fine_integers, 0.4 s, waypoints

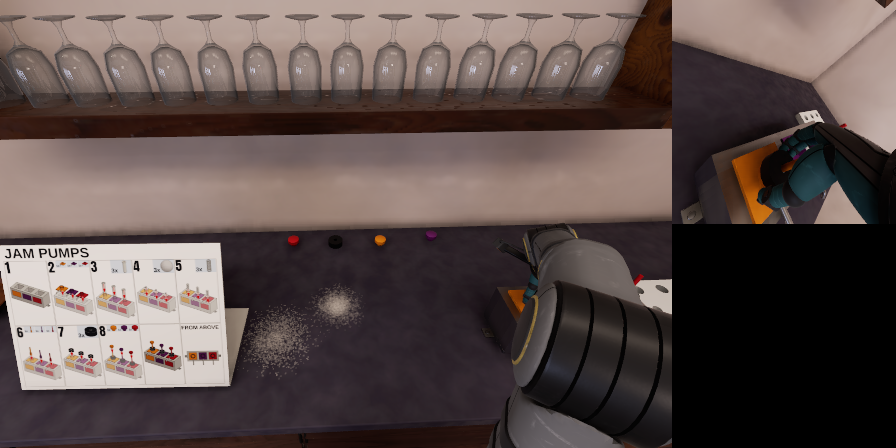R 423 -283 141, -1 2 -100, 42 -91 -2, 49, tips 13 8 105, 18 70 105, 4 70 106. Base. Camera 25 155 662, 78 -3 -63, -4 -100 0
42298,-28338,14110,-30511,-6688,78,4946,1265,823,10475,1779,7035,10533,371,7024,10552,0,0,0

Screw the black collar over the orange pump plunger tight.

42141,-28510,14190,-26013,-17421,52,4927,1194,798,10473,1776,7056,10533,373,7022,10551,-1,6,0
